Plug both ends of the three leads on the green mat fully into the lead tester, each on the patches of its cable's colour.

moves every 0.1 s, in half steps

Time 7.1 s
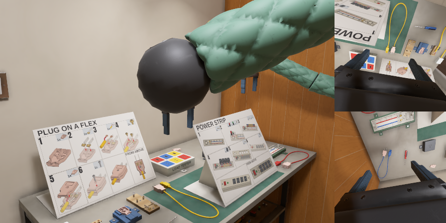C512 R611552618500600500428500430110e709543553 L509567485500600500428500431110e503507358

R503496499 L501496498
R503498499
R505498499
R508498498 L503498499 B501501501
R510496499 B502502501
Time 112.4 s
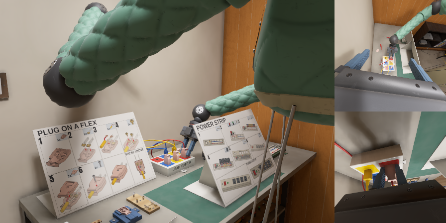C512 R519616552461583460571500430027e653517548 L469499542566562542554498416110e445514403

hold
hold
hold
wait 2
R501492499
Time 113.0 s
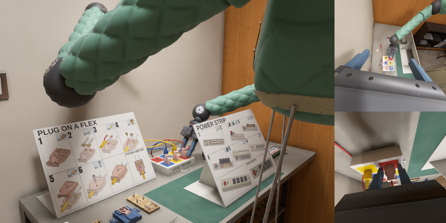C512 R519616552461583461571500430038e653517549 L469499542566562541554498416110e445514403

R507476505
R512456510
R519432515
R523420519
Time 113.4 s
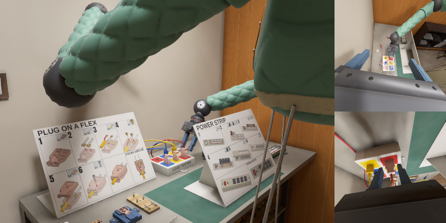C512 R521609554461584461571500430038e656510551 L469499542566562541554498416110e445515403

R520430519505500493500
R516452518509500481500
R511470517518500464500
R509480522525498450500
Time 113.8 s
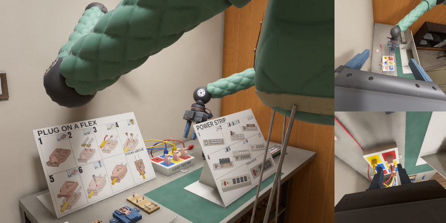C512 R525598559473590467571495430038e655499557 L469499542566562542555498416110e445515403

R506486524531498442500
R506488524531500439500
R505486526532500438500
R503484527532498438500
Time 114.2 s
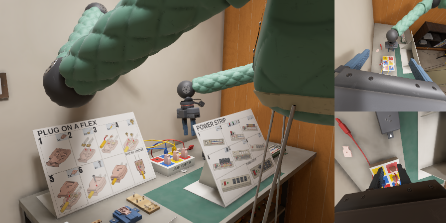C512 R526596565514598487566481428038e640506559 L469499542566562541554498416110e445514403

R499482528532498440500
R492480532530498445500
R476482542528496463500
R461492549531494477500
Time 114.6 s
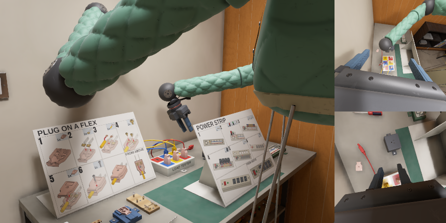C512 R524593573548587508559474424038e621515560 L469499542566562541554498416110e445515403

R458516552539492480500
R461538552549492476500
R474554554554492470500
R488562558555492465500
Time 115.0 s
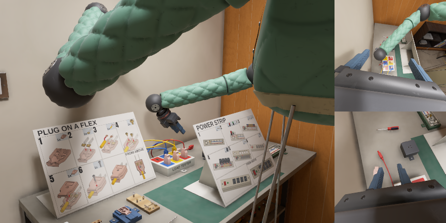C512 R516600585561571536560489421038e604522558 L469499542566562542554498416110e445515403

R511564556546494471500
R526562552535496479500
R535554544522496485500
R531540531512498492500
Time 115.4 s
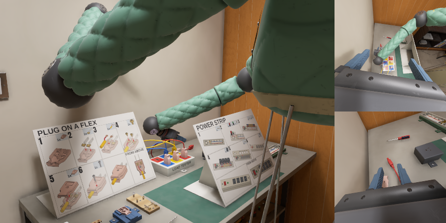C512 R520613596570548553561499421038e594527554 L469499542566562541554498416110e445515403

R525524518
R517512509
R510506505
R507504502
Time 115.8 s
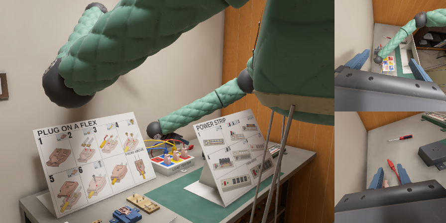C512 R524617599570546554561500421038e595528553 L469499542566562542554498416110e445515403

hold
hold
hold
R513506505500500500491
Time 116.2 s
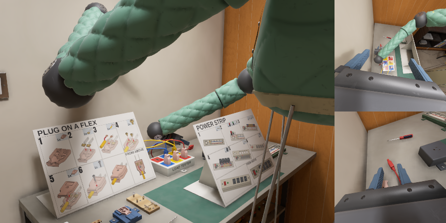C512 R524617600570546554561500421038e595528553 L469499542566562542554498416110e445515403

R522516512
R533524518
R535526520501498499500
R532524520
